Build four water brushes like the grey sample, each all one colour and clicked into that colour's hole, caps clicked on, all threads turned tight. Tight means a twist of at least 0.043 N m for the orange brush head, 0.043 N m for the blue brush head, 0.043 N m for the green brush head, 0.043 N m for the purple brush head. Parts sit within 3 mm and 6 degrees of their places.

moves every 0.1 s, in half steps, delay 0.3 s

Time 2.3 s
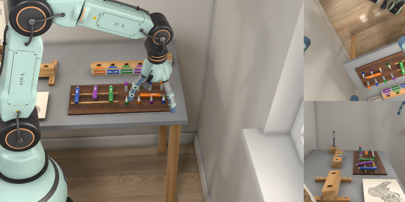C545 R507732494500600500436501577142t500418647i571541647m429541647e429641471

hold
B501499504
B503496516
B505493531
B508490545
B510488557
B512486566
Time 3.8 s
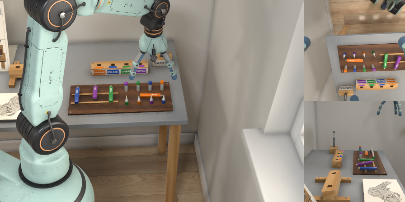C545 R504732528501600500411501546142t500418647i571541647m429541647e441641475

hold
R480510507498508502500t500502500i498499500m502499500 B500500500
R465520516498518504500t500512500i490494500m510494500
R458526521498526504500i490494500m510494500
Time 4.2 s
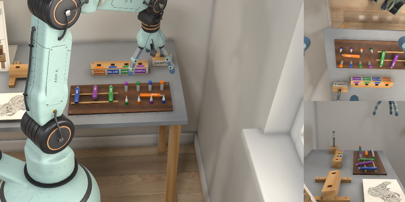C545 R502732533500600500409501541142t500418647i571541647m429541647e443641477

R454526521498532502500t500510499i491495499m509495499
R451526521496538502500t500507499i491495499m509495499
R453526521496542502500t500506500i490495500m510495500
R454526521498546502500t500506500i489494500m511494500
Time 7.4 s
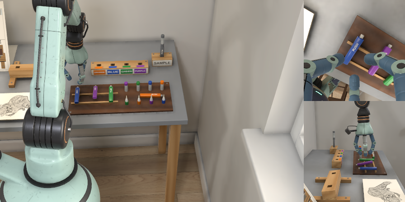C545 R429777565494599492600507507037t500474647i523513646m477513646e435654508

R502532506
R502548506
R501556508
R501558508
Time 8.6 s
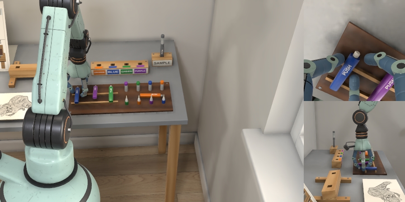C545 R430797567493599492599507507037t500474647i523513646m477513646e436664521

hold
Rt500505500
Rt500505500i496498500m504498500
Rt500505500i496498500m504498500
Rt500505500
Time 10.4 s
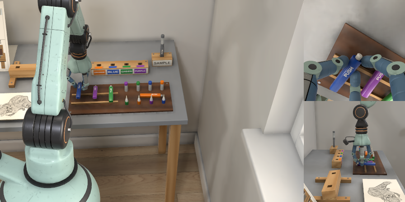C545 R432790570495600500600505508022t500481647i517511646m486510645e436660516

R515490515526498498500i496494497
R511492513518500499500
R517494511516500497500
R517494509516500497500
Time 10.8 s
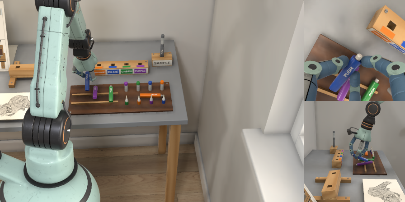C545 R439783578500594534599496511022t500481647i516511646m485510646e438653507

R511496509518498499500
R509494511518498501500
R519490519530498500500
R534484532548496501500
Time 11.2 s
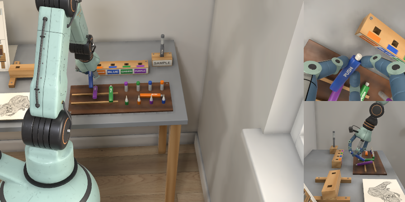C545 R442782581502589546599493510022t500481647i516511646m485510646e439653506

R542482537558496504500
R543480539560498506500i497494498m500496499
R543480541559498510500
R545480543561496512500
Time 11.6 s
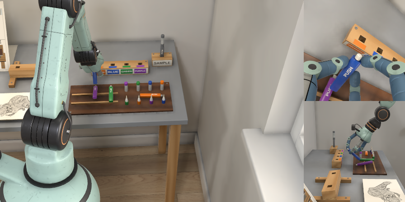C545 R446779586500575566599491511022t500481647i516510646m485510646e442654507

R545482543557496510500
R543484541551496509500
R536492534542496507500
R528502528532498504500
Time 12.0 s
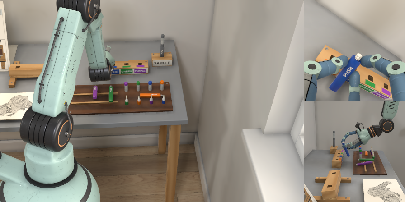C545 R455773596493540591599494510022t500481647i517510646m485509645e453665517

R519504519518500501500
R507504509508500501500
Rt500505498i498496499m499498500
R500500500
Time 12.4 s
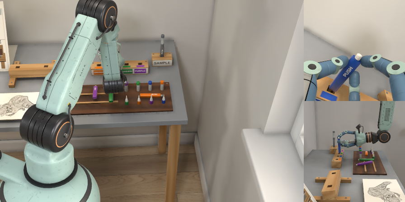C545 R463771603489510599599497511022t500481647i517510646m485509645e462680526

hold
R498506500500498498500
R496514500500492498500
R496518500500490498500
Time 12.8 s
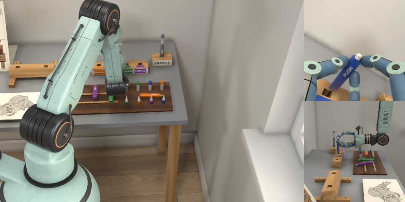C545 R463771604489507599599497511022t500481647i517510646m484509646e463682527

R496518500500492498500
R498516502500494498500
R500516504
R500514504
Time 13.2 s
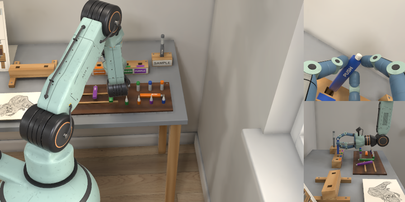C545 R463773604485507599599496516022t500481647i517510646m484509646e465684528

R500510502
R500508500
R500508498
R500506498
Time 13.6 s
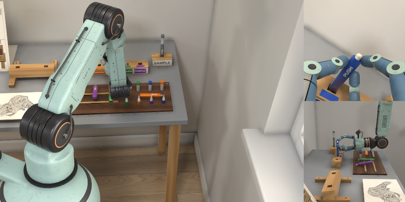C545 R462777605482507598598495518022t500481647i517510646m484509646e466688529

hold
hold
R500506500498500500500
R500514500496500500500t500510496i493493496m504495498
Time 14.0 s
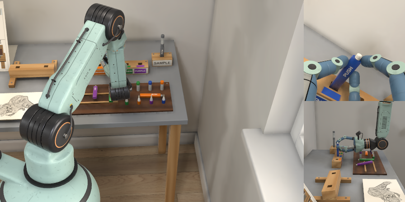C545 R462778605482507598598495518022t500481647i517510646m484509646e467689530

R500520500494500500500t500514494i488489493m510492495
R498524500t500517492i483486490m513490492
R498524500t500519490i482485488m514489491
R500526500t500521489i483485488m514488490
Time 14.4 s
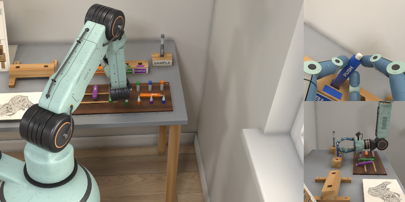C545 R462780605482508598598495518021t500481647i517510646m485509645e467690530

R502526500t500523488i490485491m511487492
R502526500496500498500t500522489i494485493m506488494
R500520500m506488495
Rm504488495
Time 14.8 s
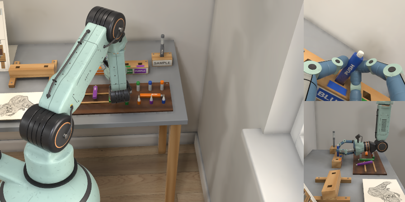C545 R462784605482509598598495518010t500481646i507508642m493507642e467693531

R500506500t500521489i487489490m512490490
R500500500
R500496500
R502494500
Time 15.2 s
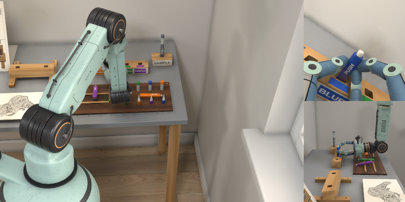C545 R462785605482510598598495518010t500481647i508508642m494507643e467694532

R502494500i489488492m513489490
hold
hold
Rt500511495i495494496m507494495
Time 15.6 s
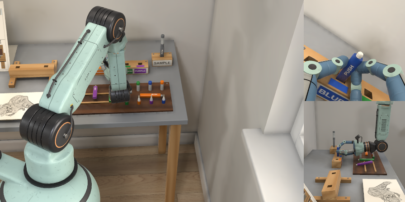C545 R462785605482511598598495519010t500481647i505508642m493508642e467692531

Rt500501500i500500499m501500500
Rt500498500i502501500m498501500
Rt500496500i504502500m497502500
Rt500493499i510503502m491504501
Rt500493499i515504503m488504502
Rt500497500i513503504m490503503
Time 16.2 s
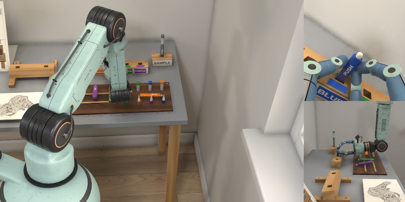C545 R462784605482511598598494519014t500479647i506510642m491509643e467692531

Rm490502503
Ri504500502m490502503
R500502500i502500501m489502503
R500500498m488503503
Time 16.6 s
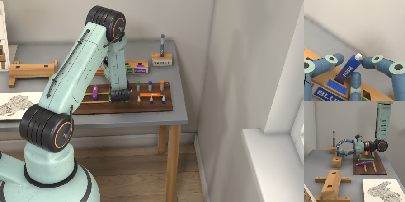C545 R462784605482511598598494519030t500472646i518513645m485512644e467692531

R500498496i501500500m488503503
R503488486m489502502
R506474472
R505468460492504497500m499500500
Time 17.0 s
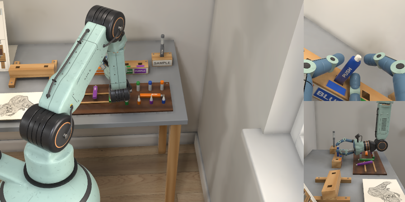C545 R462783605482511598598494518035t500473647i522513647m480513646e467691531

R503470456479508491500m505499499
R501480458463510483500m506499499
R499494462451510477500m505499499
R496504464444510474500
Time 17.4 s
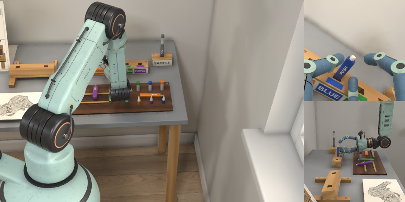C545 R463778599484513598598494517042t500473647i523513646m470514648e467685527

R496506466439512476500
R498504468439512480500
R498506468437510486500
R498506474444508492500
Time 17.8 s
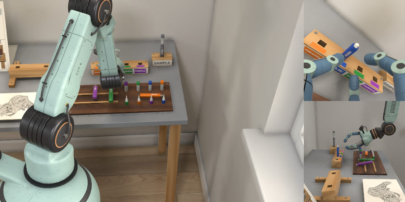C545 R464777591496546589598483514038t500473647i523513646m476513647e457665515

R497502484462506497500
R499502490474506500500
R505502492478506499500
R503504492478504499500
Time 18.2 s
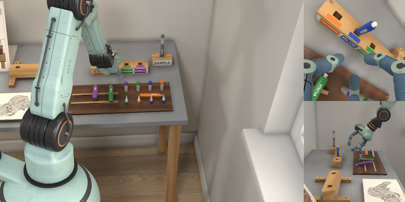C545 R464779583509578561596477515038t500473647i523513646m477513647e447654505

R497504492478504503500
R499506488472506506500
R503510478457510513500
R504514474449512519500
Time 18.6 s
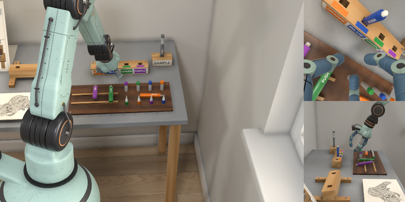C545 R464780580512588546597479515038t500473647i523513646m477513647e445653505

R504516474449512521500
R502518476456510521500
R501522482469508518500
R503520488481506511500
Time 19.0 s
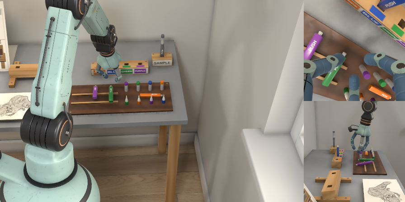C545 R464782575506598518599492513038t500473647i523513646m477513647e446656509

hold
R500502498498500502500
hold
hold
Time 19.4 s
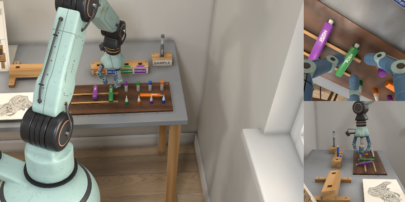C545 R464786570494600494600507507038t500473647i523513646m477513647e450663516

R500514500
R498526498
R498534498
R498536498500498498500
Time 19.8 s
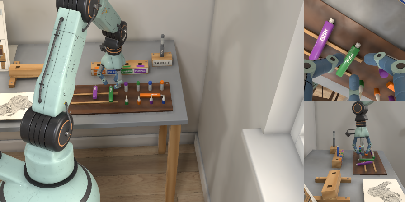C545 R464787570493599493599508507038t500473647i523513646m477513647e450663516

R498530498
R498522498
R500512500
R500504500
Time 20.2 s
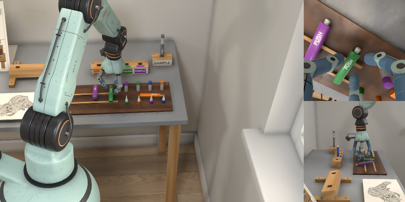C545 R464793569493600492599507507038t500473647i523513646m477513647e451667519

hold
hold
Rt500506500i496498500m505497500
hold
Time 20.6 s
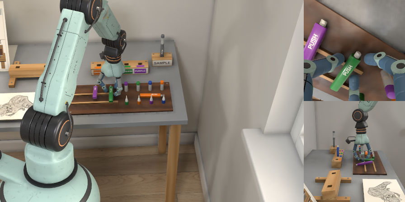C545 R464797569494600493599507508038t500473647i523513646m477513647e452668521

Rt500506500i496498500m505497500
Rt500506500i496498500m505497500
Rt500506500i496498500m505497500
Rt500502499i500499499m501499499
Rt500504498i496497498m505497497
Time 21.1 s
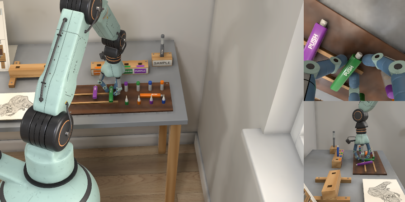C545 R464797569494600493599507508028t500479647i520511647m481511647e452668521

Rt500505497i495496497m507496496
Ri494496498
Rt500506498m505497498
Ri497496499
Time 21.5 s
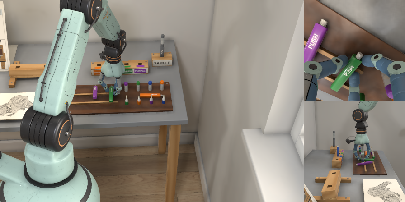C545 R464796569494600493599507508025t500480647i518511646m482510647e452668521

hold
hold
R504480506
R505458514506498496500
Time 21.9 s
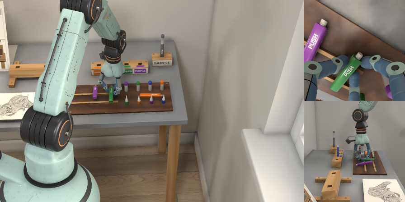C545 R464796569494600493599507508022t500481647i515510646m483510646e452668521

R509454523523496487500i499496499m504495498
R510460527537494480500t500505498i500497499m502495499
R512464533550494477500t500504498i498498499m503497499
R514470535554494478500t500505498m504497498
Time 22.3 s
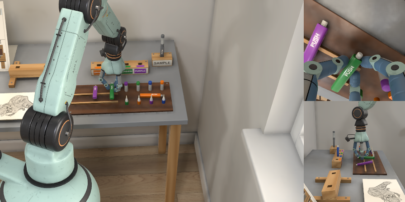C545 R465792571495600495600505508021t500481647i516510646m485510646e451666519

R510480527541496485500
R505488516526496494500i497497498m504496498
R505494512520498495500
R511494509518500493500
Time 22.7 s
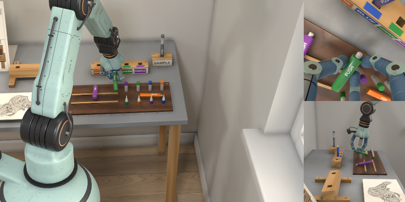C545 R467784579510596528599487511022t500481647i516510646m485510646e447657510

R507494509516498495500
R501494510516496499500
R501494514522496499500
R511488523538496503500
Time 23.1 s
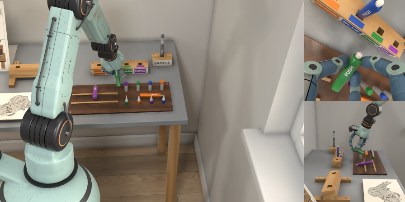C545 R469782582513589544598481510021t500481647i515510646m486510646e447655508

R518484531554496504500
R518482537559494510500
R519482539561492514500
R519482539561490518500
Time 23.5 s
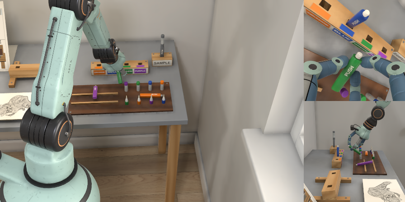C545 R470780586512579560597478509021t500481647i515510645m486510646e449656508

R519484539559490520500
R519486539555488520500
R520488537549486517500
R516496531537490513500
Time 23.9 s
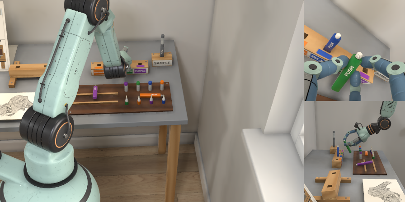C545 R473775596501546589599486506021t500481647i515510645m486510646e459665514

R512504525526492508500
R509504517516496503500
hold
R500500500
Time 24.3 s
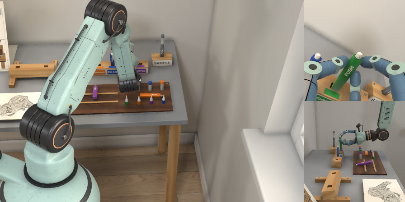C545 R476772604489513598599496512021t500481647i515510645m486510646e470680522

hold
R500502500
R500510500500498502500
R500516498498496504500
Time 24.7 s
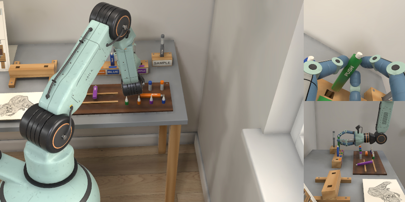C545 R477772606487506599599497513021t500481647i515510645m486510646e472685524

R500518498498494506500
R500516500
R502516502500498502500
R502514504
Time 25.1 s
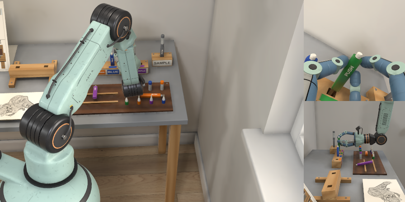C545 R477774606485507599599498515021t500481647i515510645m486510646e473686525

R502512504
R500510500
R500508498
R500508498
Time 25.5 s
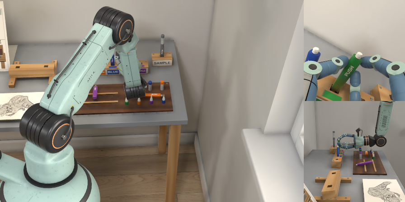C545 R477777606483507598599500517021t500481647i515510645m486510646e474690526

R500506500
hold
hold
R500506500494500500500t500507497i495496498m506495497
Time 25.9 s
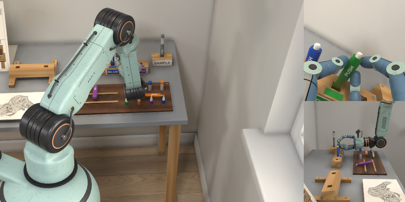C545 R477779606483507598599500517021t500481647i515510645m486510646e475691527

R500512500486500497500t500513494i488492494m513491493
R498518500484500497500t500520490i480487488m520486487
R498522500486500499500t500520489i482487488m518486487
R500522500490500499500t500521489i487488490m515487488
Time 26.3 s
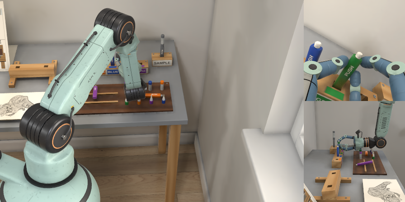C545 R477780606483509598599500517021t500481647i515510645m486510646e474691527

R500522500m513489490
R500526500t500518491i487490491
R500528500
R500520500
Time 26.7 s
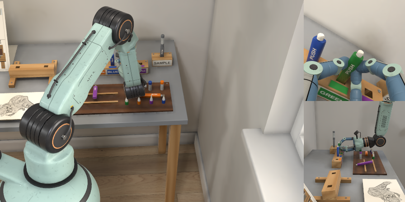C545 R477784606483518597599501517007t500484645i506507641m495506642e474690526

hold
R500506500
R500500500
R500496500
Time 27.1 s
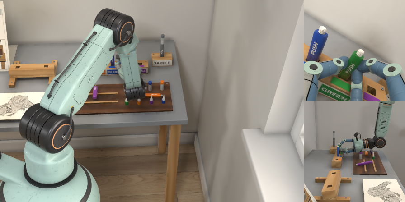C545 R477786606483518597599501517008t500483646i507507642m496507642e474692527

R500494500
Rt500521489i489488491m513487489
hold
R500496500
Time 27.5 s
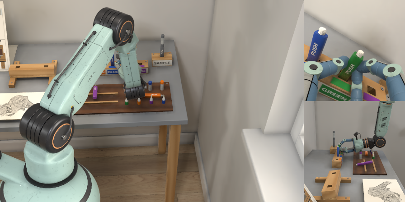C545 R477786606483519597599501517009t500482647i506508642m495508643e474691527

hold
Rt500521489i488489491m514488489
Rt500515492i494493495m508492494
Rt500504497i505499501m496499500
Rt500496499i513504504m487504503
Rt500495500i515505505m486504504
Rt500495500i515504505m485504504
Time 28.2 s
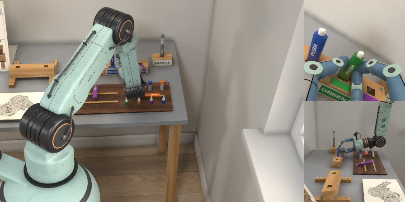C545 R477785606483519597599501517010t500482647i505509642m494509643e474690527

Rt500497500i508501502m486502503
Rt500499500i502499500m486502503
Rt500501500m486502503
Rm486502503
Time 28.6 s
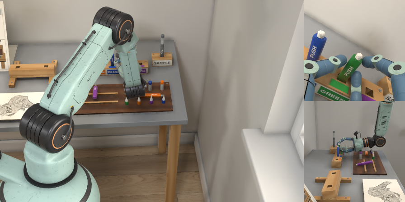C545 R477784606483518597599500517027t500477647i519513646m486511645e474690526

R500506498i499499500m485502503
R500502496m484502503
R501498492
R503486478m486502502
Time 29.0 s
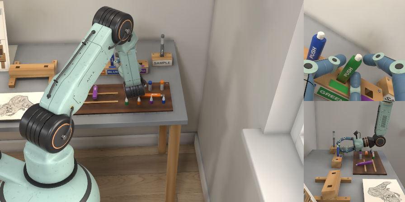C545 R477784606483518597599500517029t500477646i521512647m484511646e473690526

R502472464496500500500
R487468459484502495500m498500500
R466474462469506490500m508499499
R456486465453508483500m511499498
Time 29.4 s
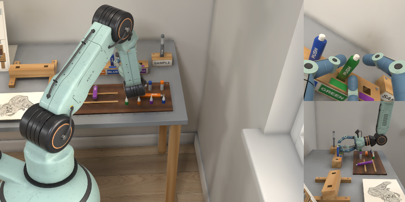C545 R478781603483519597599500517037t500477646i520512647m470513648e474687525

R454498465443510478500
R456504467439510478500m505499499
R458506469439508480500
R460508471437508482500
